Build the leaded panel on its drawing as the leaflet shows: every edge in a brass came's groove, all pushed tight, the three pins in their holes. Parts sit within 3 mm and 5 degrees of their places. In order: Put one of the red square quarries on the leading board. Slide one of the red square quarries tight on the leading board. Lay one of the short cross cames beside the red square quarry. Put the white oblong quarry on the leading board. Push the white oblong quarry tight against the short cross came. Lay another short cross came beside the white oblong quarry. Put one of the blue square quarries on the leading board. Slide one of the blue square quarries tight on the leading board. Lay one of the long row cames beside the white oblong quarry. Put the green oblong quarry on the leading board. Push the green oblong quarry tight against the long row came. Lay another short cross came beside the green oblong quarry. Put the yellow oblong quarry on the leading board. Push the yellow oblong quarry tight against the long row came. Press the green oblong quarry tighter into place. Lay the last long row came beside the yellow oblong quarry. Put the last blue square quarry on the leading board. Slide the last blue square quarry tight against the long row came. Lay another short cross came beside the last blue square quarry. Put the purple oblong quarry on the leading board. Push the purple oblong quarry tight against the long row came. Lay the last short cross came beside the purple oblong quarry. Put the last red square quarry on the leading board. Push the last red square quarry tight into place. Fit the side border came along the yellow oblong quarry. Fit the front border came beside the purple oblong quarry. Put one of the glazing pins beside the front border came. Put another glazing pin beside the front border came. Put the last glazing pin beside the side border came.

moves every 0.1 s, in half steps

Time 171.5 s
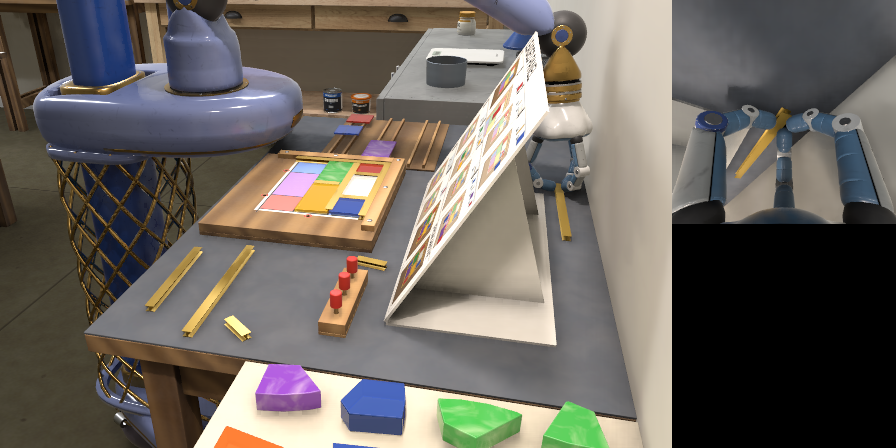C526 R593605498510598483596486476009t500482633i509506634m492505633e516513535

Ri495496499m504497500
Rt500503499i498498498m501499499
Rt500504498i498498497m502499497
hold
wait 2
R499498514500496500500
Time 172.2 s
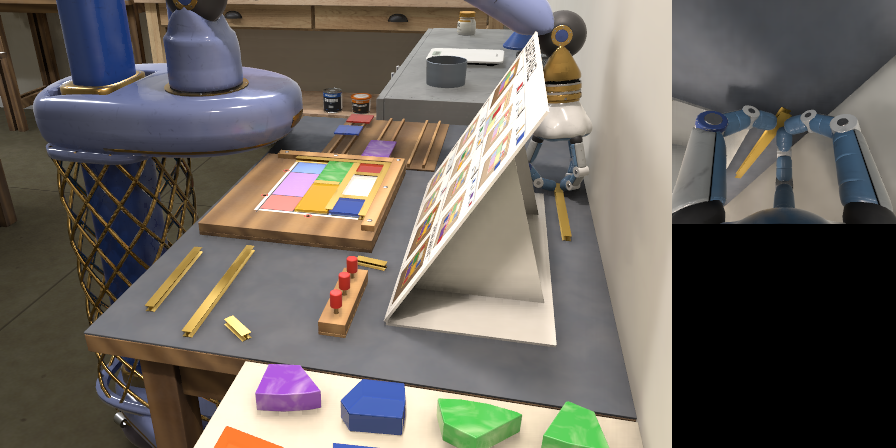C526 R593605498510598483596486476006t500482633i507505633m494504632e516513535

R499496530500492500500
R498494544500490500500
R496498554500488500500
R497498558500488500500
R496498561500488500500
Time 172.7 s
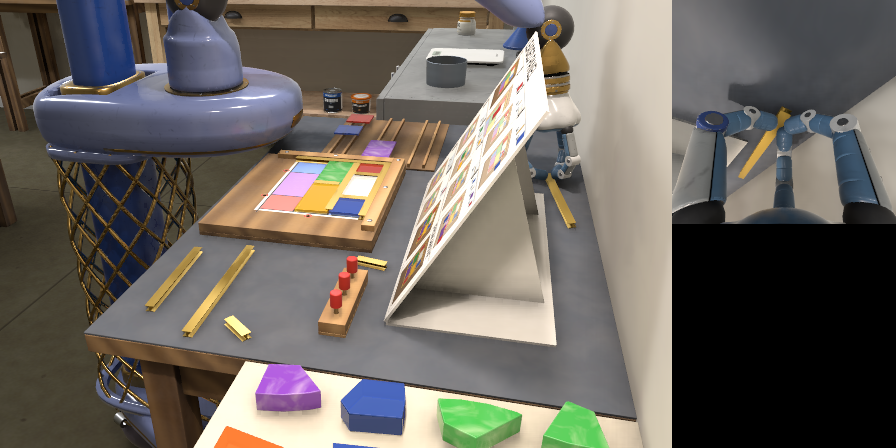C526 R592604510512598484598486485006t500483632i507505632m494504632e515506542

R496500561500488500500
R495498559500490500500
R495498559501492502500
R495498559501492502500e498488538
R495500559500494500500e498488541
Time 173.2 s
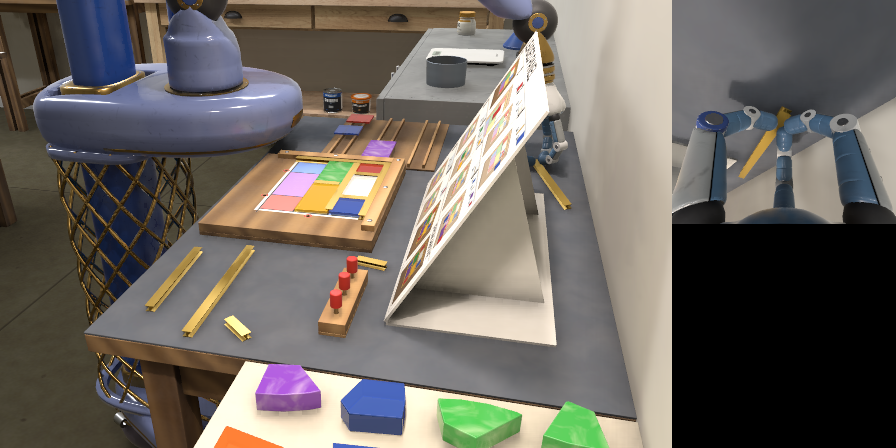C526 R591604527513598486599486495006t500483632i507505632m494504632e515501551

R496500561500494500500
R497500558500494500500
R495500556500496500500
R495500546500496500500
R497502534
